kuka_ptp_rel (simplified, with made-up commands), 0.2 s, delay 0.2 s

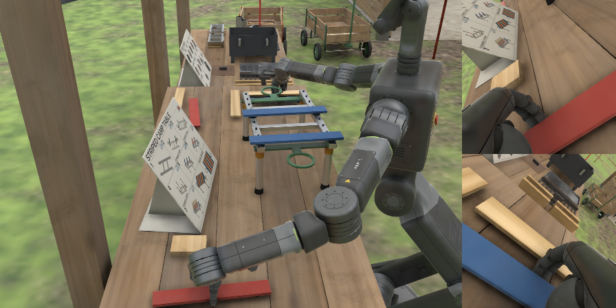R joints 62 39 -40 38 22 -65 59, 616 -579 820, 1 -2 -100, 48 -88 2, 40, tips 15 20 124, 23 75 125, 6 75 125, -10 41 63, -21 39 57. L joints 14 79 -23 51 128 -79 -102, 330 628 819, 1 -2 -100, -54 84 -3, 40, tips 15 -18 124, 24 -73 125, 6 -74 125, -10 -40 63, -21 -40 57. Torso joints 282. Base. Camera -86 1359 1717, 38 -78 -51, -90 -43 -1

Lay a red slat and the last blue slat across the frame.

R: PTP_REL {A1 0.05, A2 0.70, A3 0.26, A4 2.02, A5 0.13, A6 -1.70, A7 0.02}
R: GRIP(25.2)
R: SET_ring({ring_x 0.1, ring_y 0.0, ring_z -2.4})
R: SET_little({little_x -0.6, little_y -0.2, little_z -1.6})
L: PTP_REL {A1 -0.87, A2 1.22, A3 0.45, A4 1.10, A5 0.98, A6 0.04, A7 0.59}
L: GRIP(25.2)
L: SET_ring({ring_x 0.1, ring_y 0.1, ring_z -1.7})
L: SET_little({little_x -0.6, little_y 0.0, little_z -1.6})
